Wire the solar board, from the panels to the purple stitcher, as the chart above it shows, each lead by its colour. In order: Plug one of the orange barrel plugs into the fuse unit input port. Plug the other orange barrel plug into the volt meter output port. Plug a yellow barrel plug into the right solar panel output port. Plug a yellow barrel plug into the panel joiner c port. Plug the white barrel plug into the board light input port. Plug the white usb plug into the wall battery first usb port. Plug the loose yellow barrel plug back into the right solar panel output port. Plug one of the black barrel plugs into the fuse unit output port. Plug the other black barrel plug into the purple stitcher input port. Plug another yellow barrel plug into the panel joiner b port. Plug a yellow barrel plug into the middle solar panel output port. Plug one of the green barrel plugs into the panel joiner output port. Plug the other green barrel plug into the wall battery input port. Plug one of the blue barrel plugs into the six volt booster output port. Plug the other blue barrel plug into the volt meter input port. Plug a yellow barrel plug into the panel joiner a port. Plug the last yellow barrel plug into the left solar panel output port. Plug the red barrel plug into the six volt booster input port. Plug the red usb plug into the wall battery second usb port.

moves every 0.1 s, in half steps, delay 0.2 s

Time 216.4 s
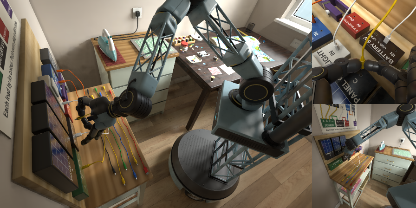C548 R439633342421559519538570440004t500483659i530603673m500510661r470593677e534537423

R498500499501502498500
R492496493504506495500
R486492485507510492500
R480488477508518488500t500508495m500488493r500501500
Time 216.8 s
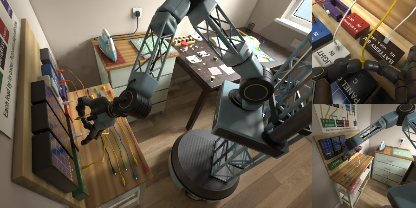C548 R439633342423560521538570440004t500483659i530602674m500510661r470594676e534537421

R478488473507520485500m500487492
R481492476506514490500t500510494m500485491
R485494487505508494500t500511493m500483489e484514473
R488494492t500509494m500486491r500499500
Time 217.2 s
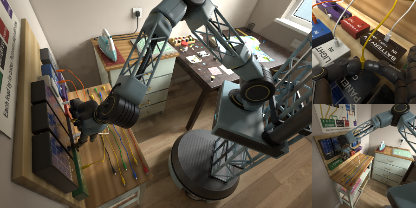C548 R435631337430565532538570440004t500483659i530602674m500510661r470595676e530538412

R491496492t500507495m500489493
R494498495t500508495m500487492
R494498495t500510494m500485491
Rt500511493m500483489r500501500
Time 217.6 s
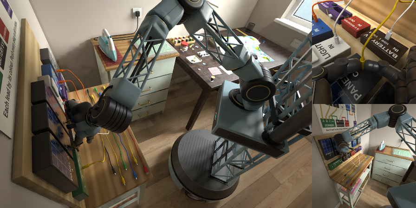C548 R433630336432565534538571440004t500483659i530602674m500510661r470594676e528540407

Rt500512492m500481487
Rt500514492m500479486
Rt500514491m500478485
Rt500510494i500504497m500485490
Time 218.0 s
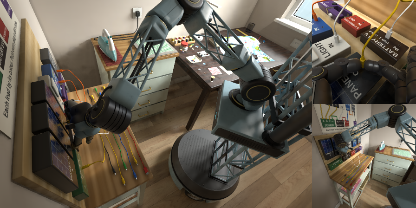C548 R433630335432565534538571440004t500483659i530602674m500510661r470595676e528540407

R500500500t500502499i500501499m500496498
R500500500499498502500t500499500i500501500m500501500
R502500501497496503500
R500502503495494506500t500498500m500502500
